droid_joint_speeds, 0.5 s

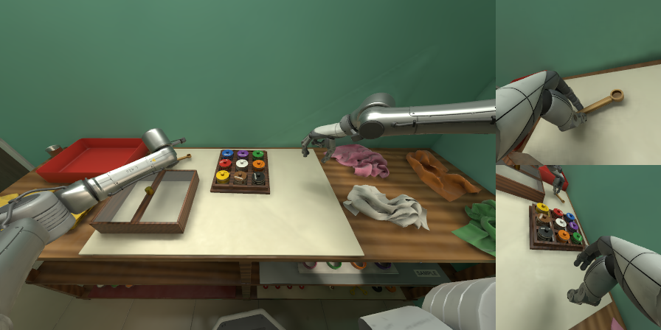R joints 96 93 -104 124 92 -33 10, 581 -341 171, 0 0 -100, 77 64 0, 50, tips 13 17 134, 26 84 135, 7 84 135, -11 44 71. L joints 58 43 -61 83 30 -72 84, 810 257 41, 11 -4 -99, -89 -44 -9, 0, tips 17 -40 134, 18 -61 135, 7 -47 76, -11 -44 67. Torso joints 659. Base. Camera 139 -14 565, 73 -12 -67, -16 -99 0

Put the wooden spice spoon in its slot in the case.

[0.00, 0.00, 0.00, 0.00, 0.00, 0.00, 0.00, 0.51, 0.000, 0.000, 0.000, 0.000, 0.000, 0.000, 0.000, 0.000, 0.000, 0.000, 0.000, 0.000, 0.05, 0.25, 0.09, 0.33, 0.33, 0.23, -0.57, 1.00, 0.002, 0.000, 0.000, 0.000, 0.000, 0.000, 0.000, 0.000, -0.009, 0.000, -0.003, -0.009, 0.000, 0.000, 0.000, 0.000]
